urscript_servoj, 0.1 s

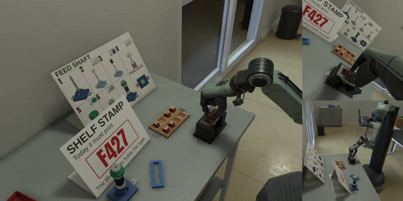R joints -15 12 121 -25 -100 29, 593 61 98, 3 -2 -100, 90 -43 4, 4, tips 20 40 148, 21 71 150, 8 54 76, -14 51 67. Torso joints 591. Camera 584 774 749, 25 -73 -64, -96 -27 -7
servoj([-0.2556, 0.2141, 2.1110, -0.4283, -1.7513, 0.4992])
rq_move(247)
set_thumb([0.020, 0.040, 0.148])
set_index([0.021, 0.071, 0.150])
set_middle([0.008, 0.054, 0.076])
set_ring([-0.014, 0.051, 0.067])
set_torso([0.591])

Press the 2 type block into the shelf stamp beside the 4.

servoj([-0.2486, 0.2157, 2.1029, -0.4127, -1.7524, 0.4921])
rq_move(255)
set_thumb([0.021, 0.042, 0.148])
set_index([0.022, 0.069, 0.149])
set_middle([0.008, 0.054, 0.075])
